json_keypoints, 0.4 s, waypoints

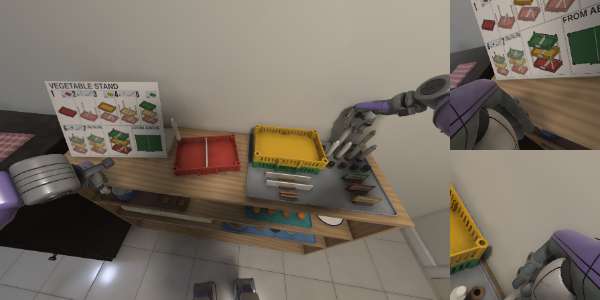R 514 -527 137, 0 0 -100, 95 30 0, 9, tips 15 34 124, 25 57 126, 6 59 125, -10 40 61. L 350 352 99, 0 0 -100, -76 -65 0, 27, tips 15 -26 124, 24 -68 125, 6 -67 125, -10 -41 66. Base. Head -4 50. Camera 106 -6 529, 64 -5 -76, -7 -100 0
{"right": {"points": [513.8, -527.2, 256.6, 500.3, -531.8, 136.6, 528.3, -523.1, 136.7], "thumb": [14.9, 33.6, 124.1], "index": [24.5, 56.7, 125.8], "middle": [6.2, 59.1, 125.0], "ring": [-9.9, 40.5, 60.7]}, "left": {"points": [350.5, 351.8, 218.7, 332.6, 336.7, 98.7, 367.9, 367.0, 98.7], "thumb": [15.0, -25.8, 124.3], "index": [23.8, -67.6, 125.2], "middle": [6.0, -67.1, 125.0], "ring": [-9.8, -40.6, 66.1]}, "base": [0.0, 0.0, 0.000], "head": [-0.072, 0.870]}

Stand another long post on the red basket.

{"right": {"points": [511.7, -515.3, 312.7, 502.6, -518.3, 192.6, 521.7, -512.4, 192.7], "thumb": [16.8, 47.4, 120.1], "index": [22.9, 49.8, 123.6], "middle": [6.1, 52.2, 122.3], "ring": [-9.9, 41.5, 57.1]}, "left": {"points": [350.5, 351.8, 218.7, 332.3, 336.6, 98.7, 368.1, 367.2, 98.6], "thumb": [14.7, -25.1, 124.3], "index": [23.8, -67.4, 125.6], "middle": [6.0, -66.9, 124.9], "ring": [-9.9, -40.0, 66.2]}, "base": [0.1, 0.0, 0.000], "head": [-0.071, 0.870]}
